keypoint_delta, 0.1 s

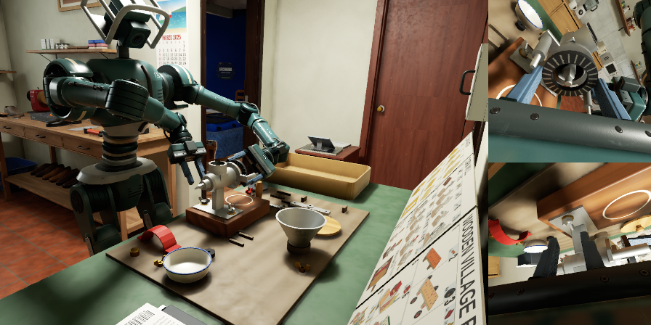R -136 322 952, 41 73 -54, 80 0 61, 33. L -9 298 965, -69 15 -71, -60 -67 44, 79. Base. Camera 450, 1 27 96, 100 -3 0

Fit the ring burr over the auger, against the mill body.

R500500500 L494501491503504497496497502 B500500500
